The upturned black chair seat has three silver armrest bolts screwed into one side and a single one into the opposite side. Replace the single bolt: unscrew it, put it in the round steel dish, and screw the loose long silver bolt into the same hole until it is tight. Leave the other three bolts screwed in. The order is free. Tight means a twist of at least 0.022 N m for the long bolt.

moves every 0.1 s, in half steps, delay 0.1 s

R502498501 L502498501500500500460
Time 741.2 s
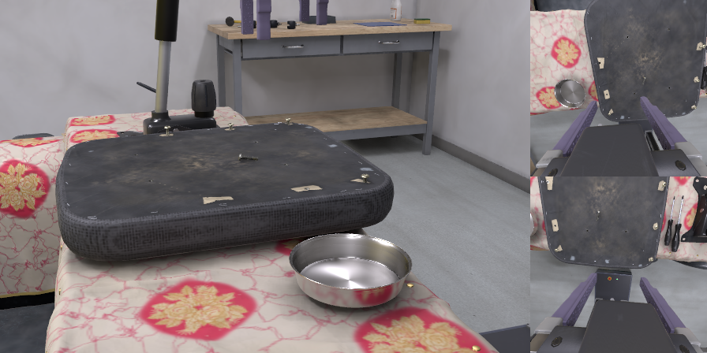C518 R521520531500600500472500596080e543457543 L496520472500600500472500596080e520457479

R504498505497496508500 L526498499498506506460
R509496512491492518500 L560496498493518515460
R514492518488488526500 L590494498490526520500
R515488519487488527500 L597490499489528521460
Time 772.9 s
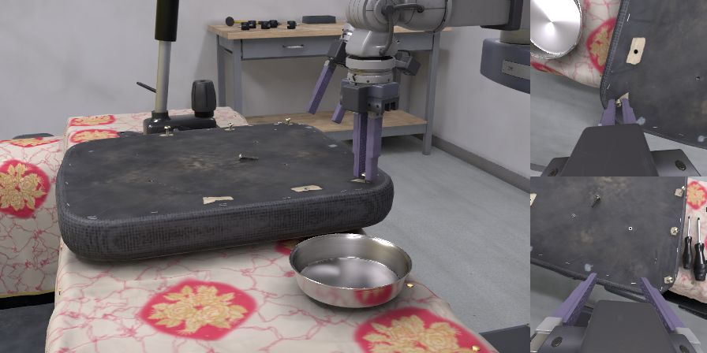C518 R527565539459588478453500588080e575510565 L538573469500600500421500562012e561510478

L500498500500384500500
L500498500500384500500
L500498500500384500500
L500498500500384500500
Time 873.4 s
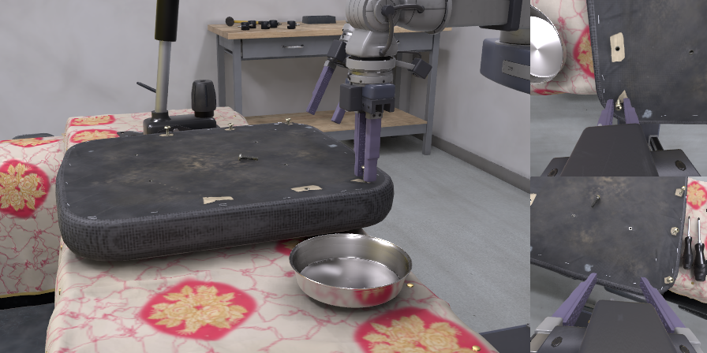C518 R527566539459588478453500588080e575510565 L538573469500600500484500599018e561510478

L500498500500616500500
L502498501498616499500
L500498500498616499500
L502498501500616500500
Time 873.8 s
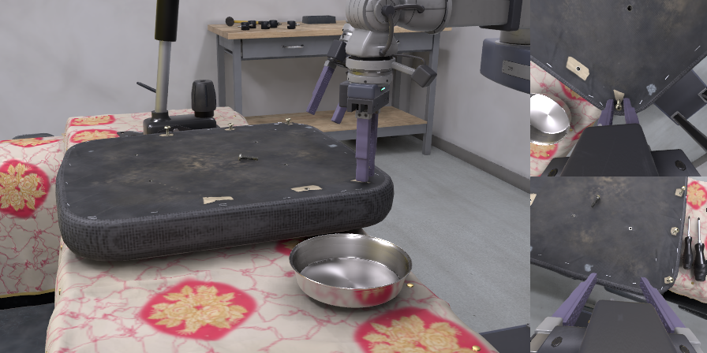C518 R527566539459588478453500588080e575510565 L538573469500600500563500578018e561510479

L500498500500616500500
L500498500500616500500
L499498502500616500500
L502498501500616500500
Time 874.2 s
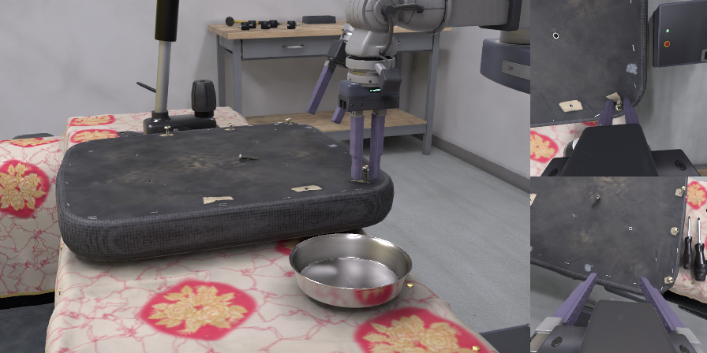C518 R527566539459588478453500588080e575510565 L537573469500600500600500506018e561510478

L502498501500616500500
L500498500500616500500
L500498500500610500500
L500498500500570500500
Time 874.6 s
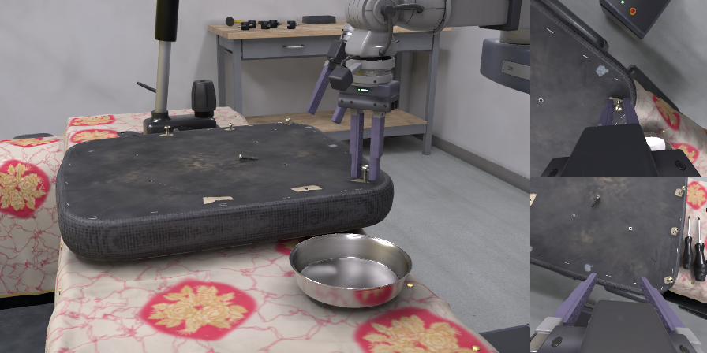C518 R527566539459588478453500588080e575510565 L537573469500600500572500431018e561510479

L502498501500528500500
hold
hold
L500498500500496500492
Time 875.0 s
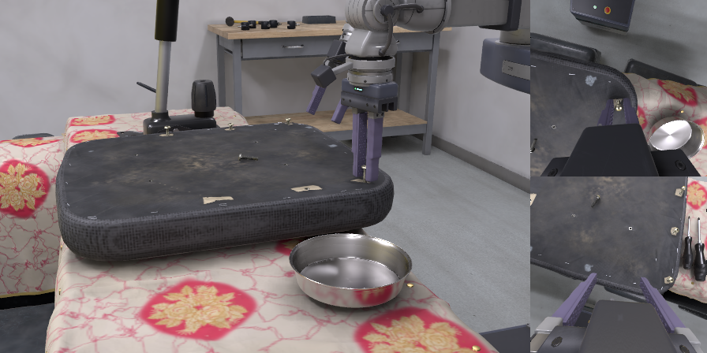C518 R527566539459588478453500588080e575510565 L538573469500600500555500417018e561510479

L500498500500488500500
L500498500500450500500
L500498500500410500500
L500498500499388502500
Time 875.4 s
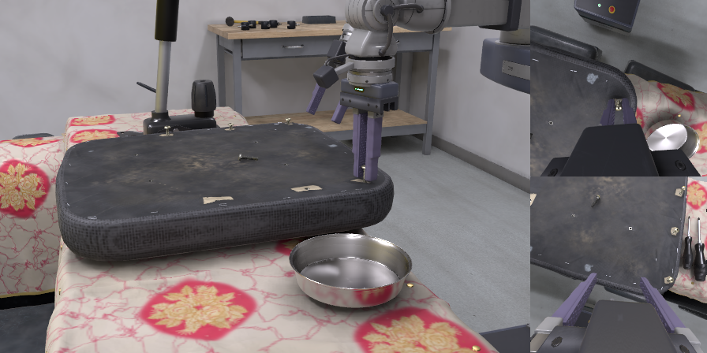C518 R527566539459588478453500588080e575510565 L538573469500600500573500432013e561510478

L500498500499384502500
L500498500500384500497
L500498500500384500497
L500498500500384500497
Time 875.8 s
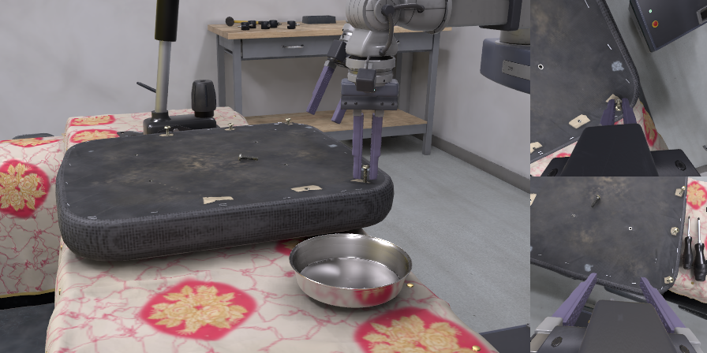C518 R527566539459588478453500588080e575510565 L538573469500600500600500508013e561510479

L500498500500384500497
L500498500500382500497
L502498501500384500497
L502498501500382500497
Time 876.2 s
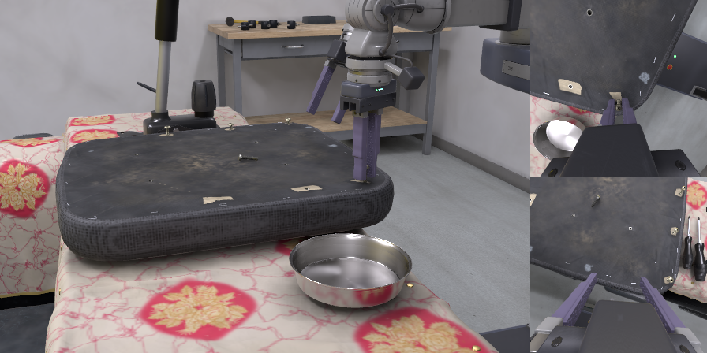C518 R527565539459588478453500588080e575510565 L537573469500600500561500579013e561510479

L502498501500382500497
L502498501500382500505
L502498501500386500500
L502498501500384500500
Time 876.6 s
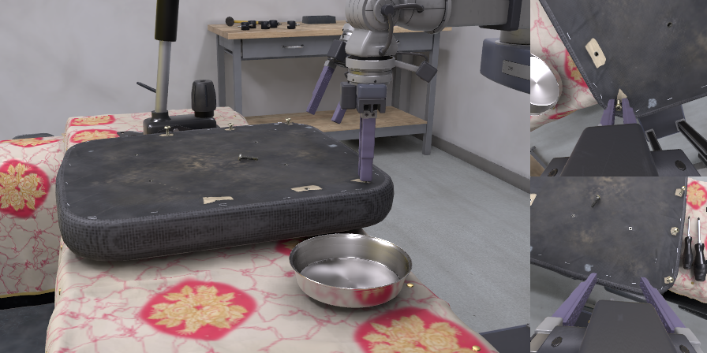C518 R527565539459588478453500588080e575510565 L537573469500600500482500598012e561510479

L502498501500384500500
L502498501502382501500
L502498501502384501500
L502498501500384500500
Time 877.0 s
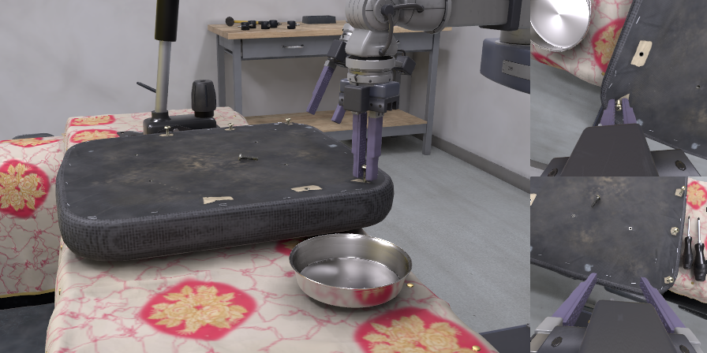C518 R527565539459588478453500588080e575510565 L538573469500600500415500553012e561510478

L502498501500384500500
L502498501500384500500
L500498500500384500500
L500498500500384500500
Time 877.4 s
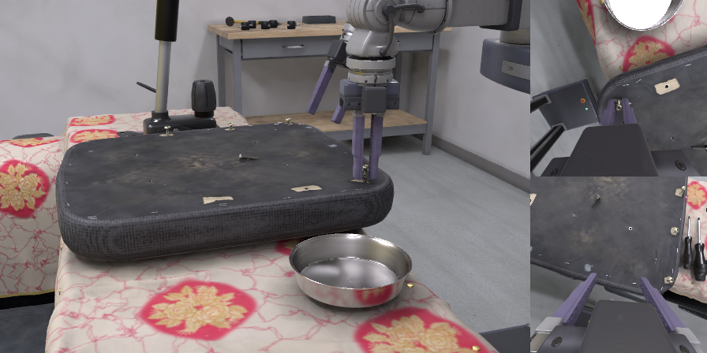C518 R527566539459588478453500588080e575510565 L538573469500600500404500472012e561510479

L500498500500386500500
L502498501500384500500
L502498501502382501500
L502498501500384500500
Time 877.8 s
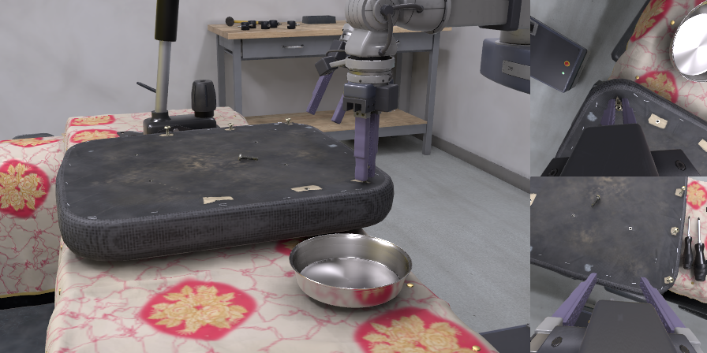C518 R527566539459588478453500588080e575510565 L538573469500600500456500410012e561510478

L502498501500392500500
L502498501500430500500
hold
L502498501500496500500
